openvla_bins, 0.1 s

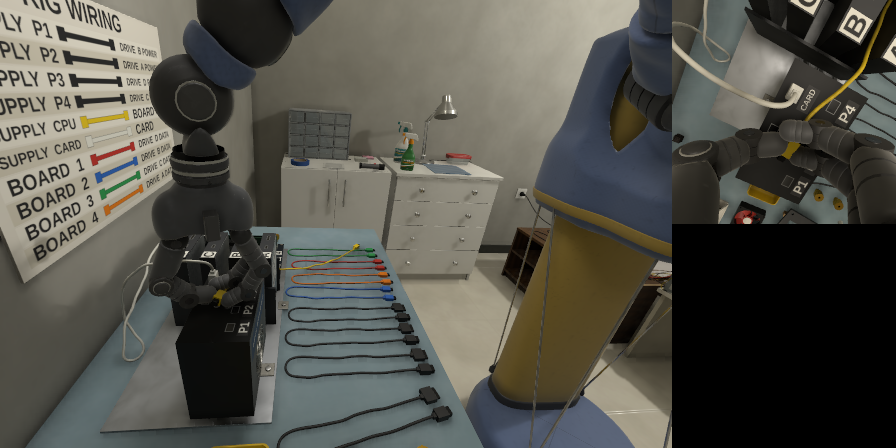R -170 105 422, -10 89 45, 87 -14 48, 0, tips 0 -8 157, 15 5 156, -15 15 163. Base. Camera 1231, 7 -91 -41

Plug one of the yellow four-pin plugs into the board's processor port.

128 128 128 128 128 128 0 128 128 128 128 128 128 128 128 128 128 128 128
